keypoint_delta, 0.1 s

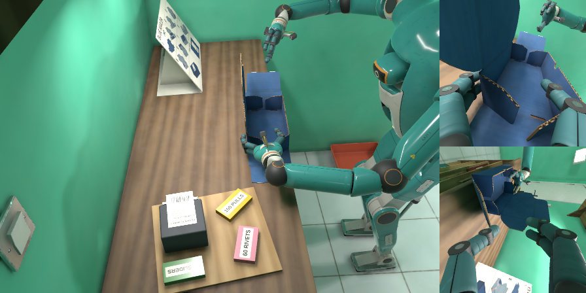R 144 735 1308, -35 27 -90, 2 -95 -30, 44, tips 0 -31 145, 12 30 147, -12 30 146. L 91 852 966, -12 22 97, 97 -16 16, 96, tips 0 57 145, 12 -56 147, -12 -56 146. Base. Camera 907, -4 68 73, 100 6 0

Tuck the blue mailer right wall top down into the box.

R486539500513497492501486499t500500500i500500500m500500500 L502509500495501499503497500t500500500i500500500m500503500 B500500500
